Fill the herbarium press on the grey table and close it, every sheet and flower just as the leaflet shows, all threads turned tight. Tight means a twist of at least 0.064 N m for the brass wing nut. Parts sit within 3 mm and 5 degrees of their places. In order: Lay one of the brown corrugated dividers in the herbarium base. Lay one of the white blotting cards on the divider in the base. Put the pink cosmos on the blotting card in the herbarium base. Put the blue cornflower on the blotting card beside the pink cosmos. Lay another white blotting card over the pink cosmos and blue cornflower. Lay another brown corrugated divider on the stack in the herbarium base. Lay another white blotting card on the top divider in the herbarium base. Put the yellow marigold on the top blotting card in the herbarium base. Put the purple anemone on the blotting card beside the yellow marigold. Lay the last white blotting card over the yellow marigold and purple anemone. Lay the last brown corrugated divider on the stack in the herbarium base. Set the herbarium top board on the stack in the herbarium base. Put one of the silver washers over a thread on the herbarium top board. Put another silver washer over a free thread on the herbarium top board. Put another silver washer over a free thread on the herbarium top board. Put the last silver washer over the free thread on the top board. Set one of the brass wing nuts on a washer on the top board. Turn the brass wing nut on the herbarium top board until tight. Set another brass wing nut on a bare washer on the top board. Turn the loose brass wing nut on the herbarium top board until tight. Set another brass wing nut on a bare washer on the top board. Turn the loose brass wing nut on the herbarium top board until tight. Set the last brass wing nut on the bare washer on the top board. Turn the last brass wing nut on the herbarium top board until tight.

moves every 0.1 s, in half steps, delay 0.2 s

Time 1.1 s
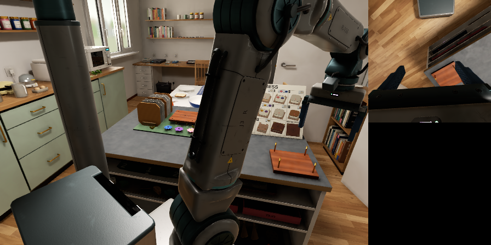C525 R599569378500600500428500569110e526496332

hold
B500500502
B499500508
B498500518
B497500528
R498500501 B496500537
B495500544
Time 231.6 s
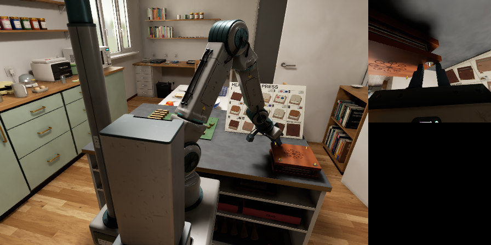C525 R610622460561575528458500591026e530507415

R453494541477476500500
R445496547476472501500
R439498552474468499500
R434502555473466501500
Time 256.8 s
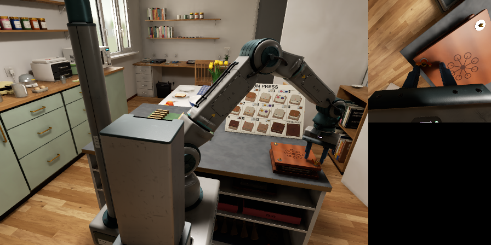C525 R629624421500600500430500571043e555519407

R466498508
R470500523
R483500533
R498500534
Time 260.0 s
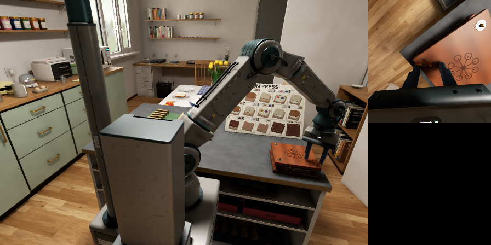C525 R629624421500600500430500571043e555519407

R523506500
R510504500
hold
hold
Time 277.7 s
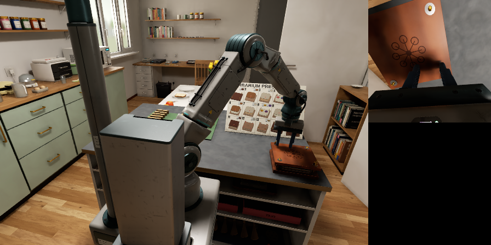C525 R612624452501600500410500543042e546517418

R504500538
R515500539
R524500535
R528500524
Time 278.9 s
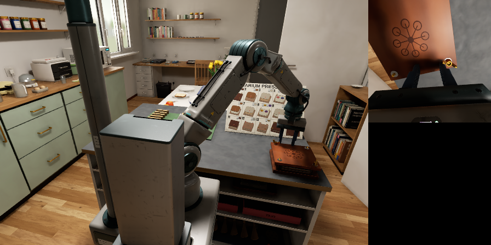C525 R618624454500600500410500543043e550520420

R465500497
R464500512
R473500523
R487500533
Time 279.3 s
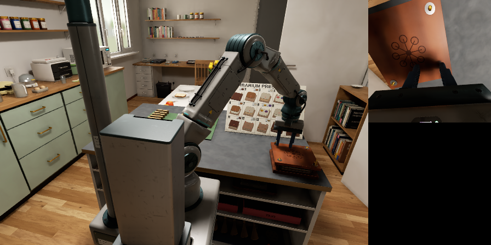C525 R612624452501600500410500543042e546517418

R505500539
R515502539
R501504522
R481508502
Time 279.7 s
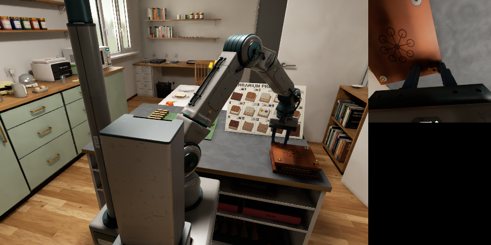C525 R611624459500600500409500542043e547519422

R478504494
R490500497
hold
hold
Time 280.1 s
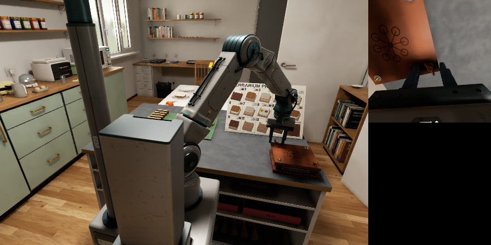C525 R609625459500600500409500543043e545518422

R500500500
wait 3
R500500500
hold
hold
R500500500500500500475
R500500500500508500500
R501502502498544501500
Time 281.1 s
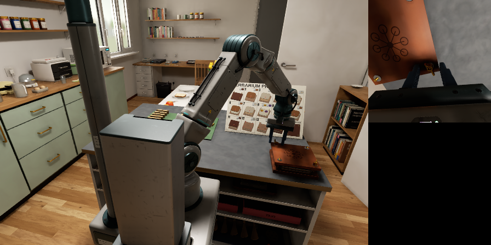C525 R609625459500600500409500543043e545518422

R501502502498580501500
R500500500500574500500
R500498500500548500500
R501500494500524500500
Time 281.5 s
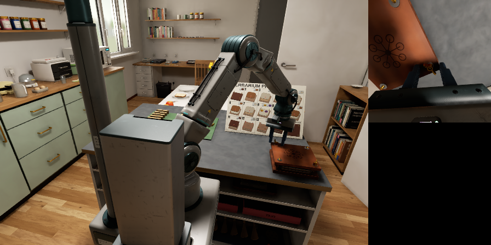C525 R609626460500600499431500572031e544519425

R500500497500512500500
R500500497500508500500
R500500497500506500500
R500500497500506500500
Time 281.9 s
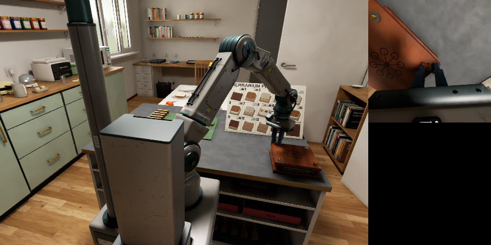C525 R609626460500600500443500582019e543519426

R500500497500506500500
R500500497500510500500
R500500497500512500500
R500500497500514500500
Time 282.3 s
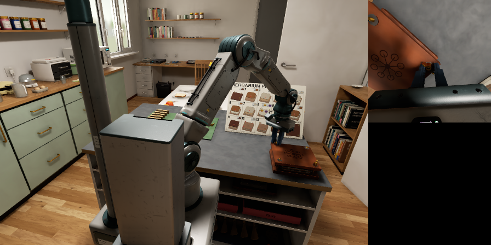C525 R609625460500600500447500585019e543519426

R500500497498512501500
hold
R500500497500502500500
hold
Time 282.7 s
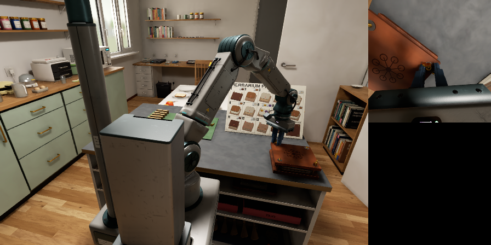C525 R609625460500600500455500589019e543519427

hold
R500500497500506500500
R500500497500510500500
hold
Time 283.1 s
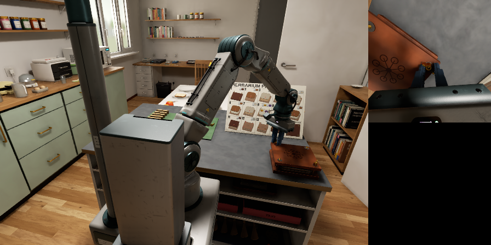C525 R609625460500600500456500590019e543519427

hold
R500500497500500500509
hold
hold
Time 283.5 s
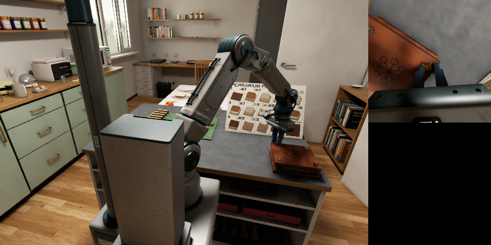C525 R609625460500600500459500591020e543519427

hold
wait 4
R497498500
hold
hold
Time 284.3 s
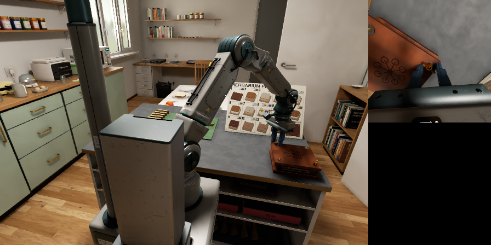C525 R609625459500600500459500591029e542519427

hold
R500478500
R492458503
R459456519
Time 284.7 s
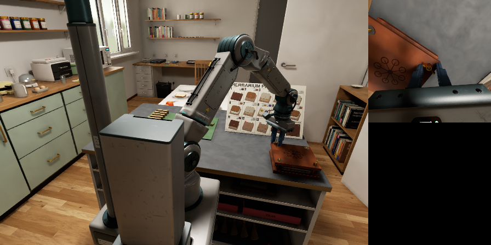C525 R609625459500600500459500591029e542518427

R418474535498498501500
R390490547
R379498549500496500500
R376502552500496500500
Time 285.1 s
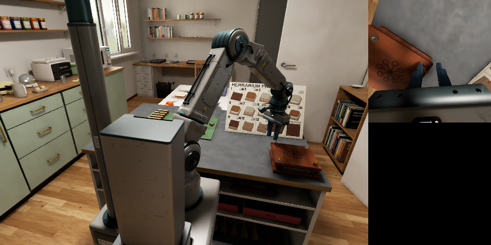C525 R598618464500600500458500591029e532512426

R377502553500496500500
R378506555
R377508553498496501500
R376508555
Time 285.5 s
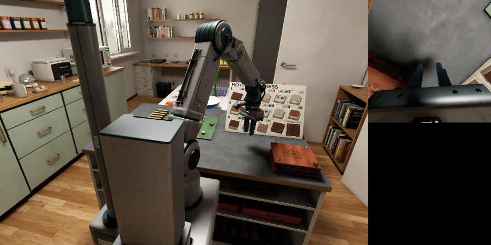C525 R573618475500600500456500590029e519508426

R376508555500496500500
R378508555
R378510555501496502500
R378510555501496502500
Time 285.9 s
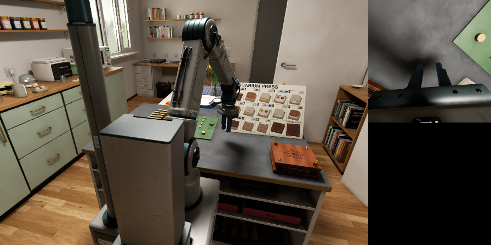C525 R547620486501600500454501589029e509506429

R378510555500496500500
R378510555500496500500
R378512555500496500500
R378510555501496502500
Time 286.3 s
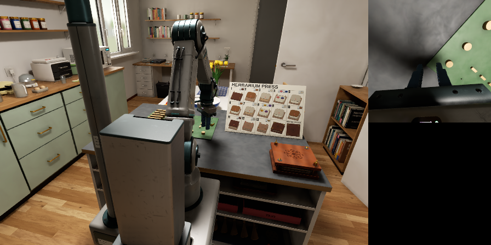C525 R522622498501600500452501588029e500508434

R378510555501496502500
R378508555
R380510554500496500500
R379510552
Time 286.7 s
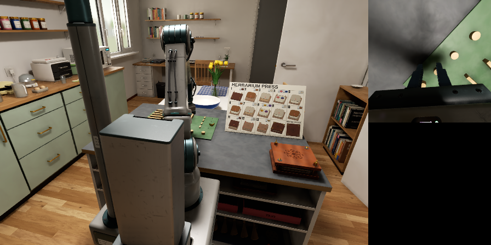C525 R497624509500600500450500586029e490513440

R377510553500496500500
R377508553
R380508551501496502500
R397508543
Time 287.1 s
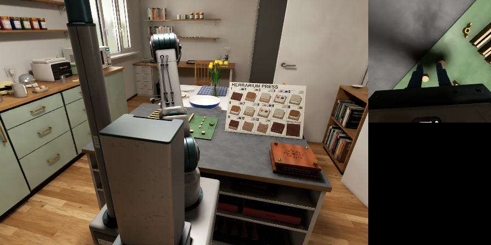C525 R472626520501600500448501585029e478521448

R421506535
R457502520
R485500507
hold
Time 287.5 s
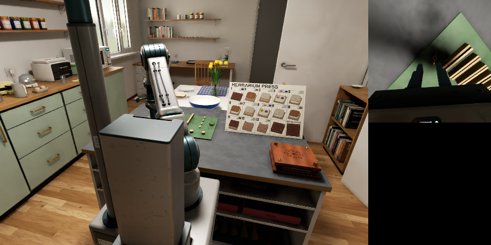C525 R453628529501600500446500584029e470528453

hold
hold
hold
hold
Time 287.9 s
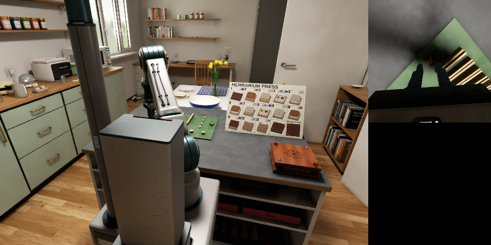C525 R452628529500600500446500584029e470528453

R503500500
hold
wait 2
R500514500500498500496
R501528502
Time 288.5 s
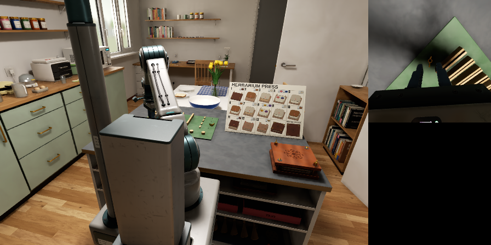C525 R452628529500600500446500584029e471528453

R501542502
R501544502
R500540500
R500530500
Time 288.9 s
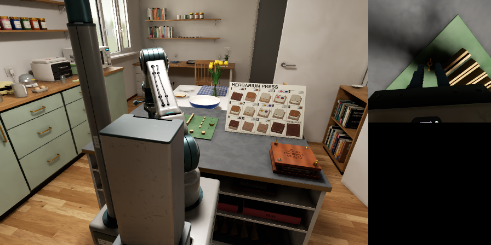C525 R452635529500600500446500584025e470531456

R500516500
hold
hold
hold
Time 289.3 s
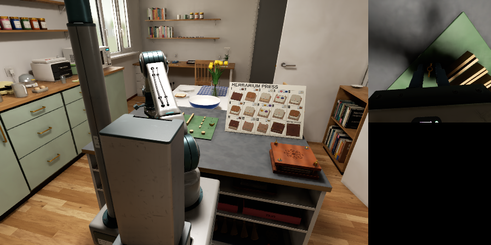C525 R452639529500600500446500584025e469533457

R502500499500502500475
hold
hold
hold
hold
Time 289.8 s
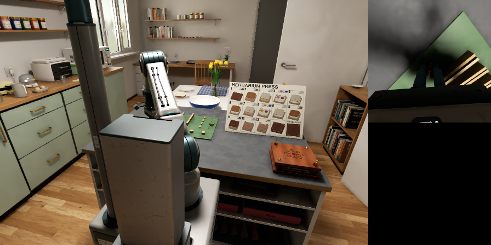C525 R452639529500600500446500584014e469533457

hold
R500482500
R503464498
R523450490500498500500
R551452478498496501500
R586462467498494501500
R610472456500494500500
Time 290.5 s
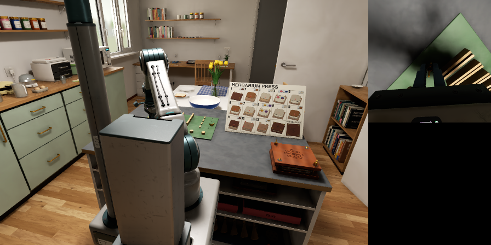C525 R455632528500600500446500584014e473527453

R619478452499494498500
R621478451499492498500
R621480451499492498500
R624480451500494500500
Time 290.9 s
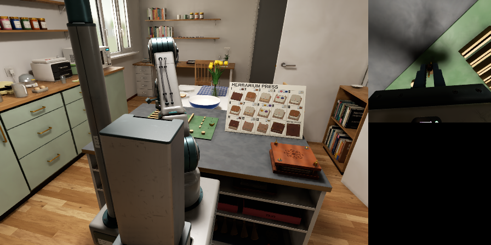C525 R477626519500600500442500581014e485517446

R624480451500494500500
R622482452500494500500
R621482451499494498500
R621484451499496498500
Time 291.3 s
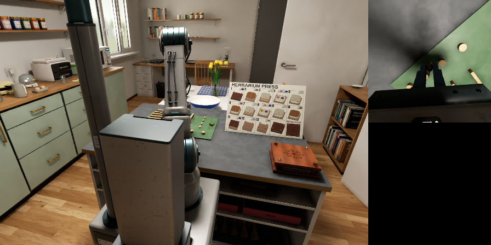C525 R502622509500600500438500578014e496511438

R621484451500496500500
R621484451500496500500
R622484449500496500500
R622486449499496498500
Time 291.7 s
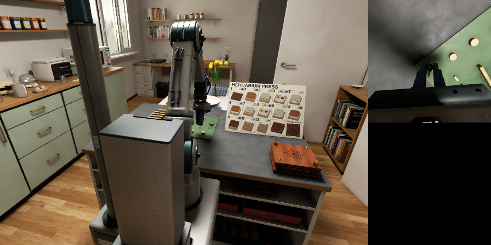C525 R527619499500600500435500576014e506507431

R624488451499496498500
R622488452500496500500
R621488451500496500500
R621488451
